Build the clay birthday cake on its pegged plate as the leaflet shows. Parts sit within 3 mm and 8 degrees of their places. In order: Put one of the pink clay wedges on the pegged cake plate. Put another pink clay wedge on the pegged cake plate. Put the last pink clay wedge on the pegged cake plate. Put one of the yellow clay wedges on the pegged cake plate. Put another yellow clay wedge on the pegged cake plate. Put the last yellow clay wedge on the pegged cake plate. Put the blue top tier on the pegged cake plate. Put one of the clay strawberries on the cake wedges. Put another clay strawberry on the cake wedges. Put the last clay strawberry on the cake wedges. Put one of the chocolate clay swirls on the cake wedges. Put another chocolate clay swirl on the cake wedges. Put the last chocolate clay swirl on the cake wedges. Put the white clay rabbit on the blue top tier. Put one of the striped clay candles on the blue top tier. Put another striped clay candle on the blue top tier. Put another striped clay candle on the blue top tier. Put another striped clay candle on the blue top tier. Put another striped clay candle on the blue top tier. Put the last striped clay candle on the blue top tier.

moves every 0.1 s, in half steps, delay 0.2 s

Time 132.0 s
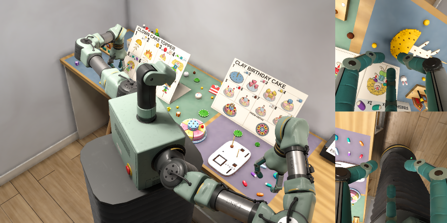C544 R596728411501600500413501451054t500465647i530517647m470518646e584691345 L436785640494600506404496473025t500521646i518490646m482490646e414713572

hold
L490496505502496501500
hold
hold
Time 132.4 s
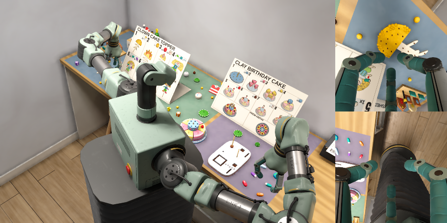C544 R596728411500600500413501451054t500465647i530517647m470518646e584691344 L432785644493600507407496465025t500521646i518490646m482490646e416714573

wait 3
L499496496
hold
hold
L501496496
hold
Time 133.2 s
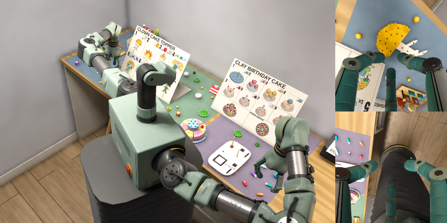C544 R596728411500600500413501451054t500465647i530517647m470518646e584691344 L431785644493599507407496464025t500521646i518490646m482490646e416714573

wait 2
L499496497
B498505500
B495514500
B491525499
B488535499
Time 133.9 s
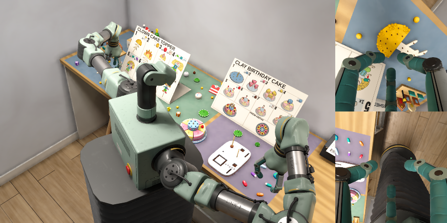C544 R596728411500600500413500451054t500465647i530517647m470518646e582691346 L431784644492599507407496464025t500521646i518490646m482490646e414714575

B484544499
B481552500
B479559499
B477564499
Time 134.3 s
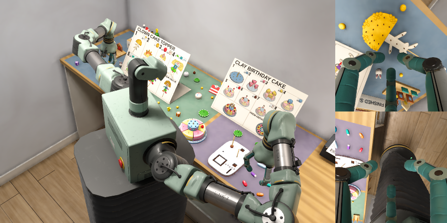C544 R584728421500600500413501451054t500465647i530517647m470518646e570691358 L420785655493599507407496464025t500521646i518490646m482490646e402714587

B476567498
B475568499
B475569499
B476567499
